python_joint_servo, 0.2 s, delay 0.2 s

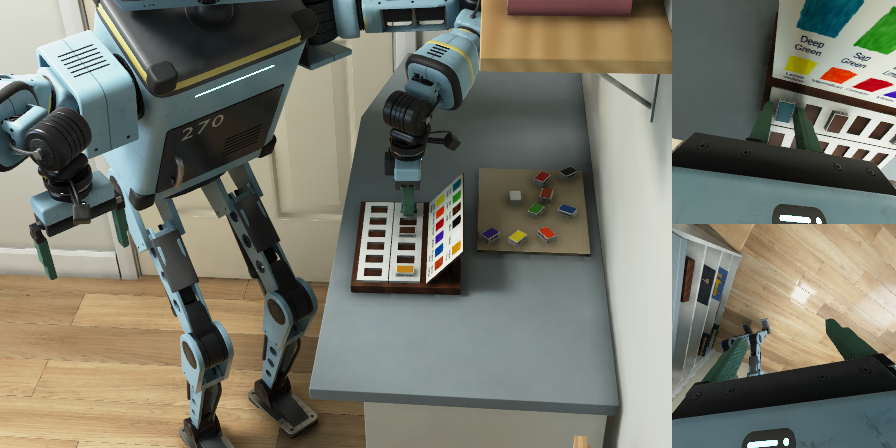R joints 15 118 25 107 118 -90 27, 420 -426 278, 0 0 -100, 0 -100 0, 110. L joints 127 54 -113 129 84 -74 124, 388 228 39, -1 0 -100, 76 -65 -1, 29. Torso joints 384. Base. Camera 1687 -822 1286, -66 44 -61, 59 81 -5
right.servo_j([0.262, 2.053, 0.435, 1.874, 2.065, -1.578, 0.468])
right.gripper.move(0.110)
left.servo_j([2.220, 0.939, -1.979, 2.255, 1.461, -1.299, 2.170])
left.gripper.move(0.029)
torso.move(0.384)
base.move(0.000, 0.000, 0.000)

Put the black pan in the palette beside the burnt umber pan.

right.servo_j([0.263, 2.053, 0.435, 1.875, 2.065, -1.578, 0.469])
left.servo_j([2.253, 0.971, -1.958, 2.281, 1.497, -1.335, 2.173])
left.gripper.move(0.034)
